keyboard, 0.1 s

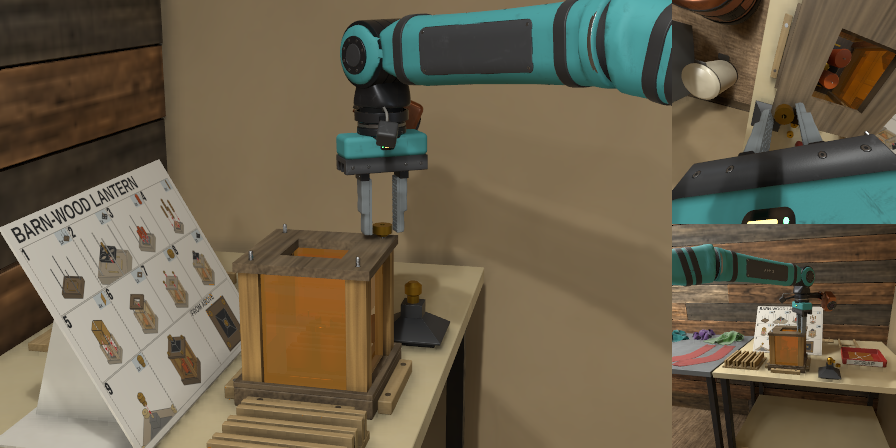R 57 311 1234, 1 100 0, -96 1 -26, 33. Camera 518, 0 24 97, 100 2 0

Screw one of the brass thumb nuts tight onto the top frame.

> q12
